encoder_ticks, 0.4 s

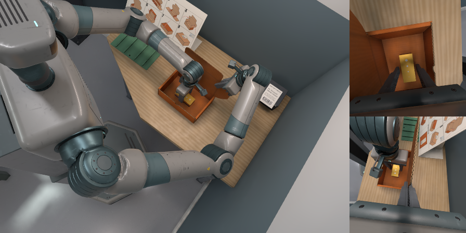R joints 54 18 -46 79 73 -100 -67, 646 -61 1059, -17 38 -91, 92 40 0, 2. L joints 50 15 -76 93 51 -93 5, 531 5 902, 0 0 -100, -92 -39 0, 58. Torso joints 917. Base. Camera 180 -358 2099, 20 23 -95, 89 -45 8
2667,2255,1523,2950,2873,908,1286,2,2616,2217,1181,3104,2633,991,2105,58,917,0,0,2048

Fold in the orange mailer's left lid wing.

2668,2255,1523,2949,2875,906,1286,0,2643,2234,1208,3179,2666,937,2137,58,917,0,0,2048
